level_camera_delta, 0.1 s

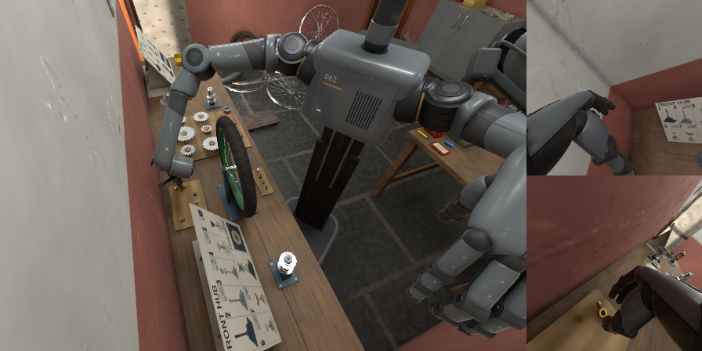R -324 822 592, 0 100 -1, -60 0 80, 33, tips 17 22 124, 26 71 125, 6 72 125, -13 41 66. L 211 251 94, 0 100 0, 56 0 83, 96, tips 17 13 122, 29 -106 123, 6 -107 125, -18 -107 121. Base. Camera 892, 4 79 62, 100 -5 0

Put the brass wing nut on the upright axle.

R501504501500500500501t500500500i500500500m500500500r500500500 L500500500 B500500500
